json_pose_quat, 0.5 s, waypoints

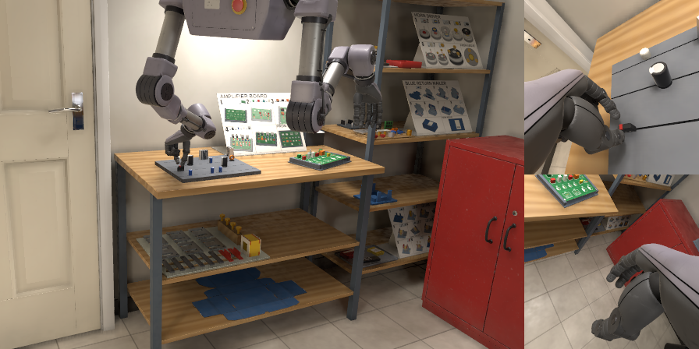R 313 -288 284, -21 -5 -98, 98 0 -21, 60, tips 15 9 125, 24 84 126, 5 84 125, -14 85 122, -36 84 110. L 211 377 53, 0 0 -100, -10 -99 0, 6, tips 15 -31 125, 22 -62 125, 5 -43 74, -11 -40 66, -27 -38 60. Base. Camera -1314 -831 564, 84 47 -27, 50 -87 6
{"right": {"position": [0.313, -0.288, 0.284], "rotation": [0.054, -0.701, -0.705, 0.093], "gripper": 0.060, "thumb": [0.015, 0.009, 0.125], "index": [0.024, 0.084, 0.126], "middle": [0.005, 0.084, 0.125], "ring": [-0.014, 0.085, 0.122], "little": [-0.036, 0.084, 0.110]}, "left": {"position": [0.211, 0.377, 0.053], "rotation": [0.000, -0.999, 0.050, 0.001], "gripper": 0.006, "thumb": [0.015, -0.031, 0.125], "index": [0.022, -0.062, 0.125], "middle": [0.005, -0.043, 0.074], "ring": [-0.011, -0.040, 0.066], "little": [-0.027, -0.038, 0.060]}, "base": [0.000, 0.000, 0.000]}

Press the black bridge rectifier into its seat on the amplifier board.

{"right": {"position": [0.313, -0.287, 0.283], "rotation": [0.055, -0.701, -0.705, 0.092], "ring": [-0.015, 0.086, 0.122]}, "left": {"position": [0.213, 0.377, 0.036], "rotation": [0.000, -0.999, 0.052, 0.002], "index": [0.022, -0.062, 0.126], "middle": [0.005, -0.043, 0.073], "little": [-0.027, -0.038, 0.059]}}
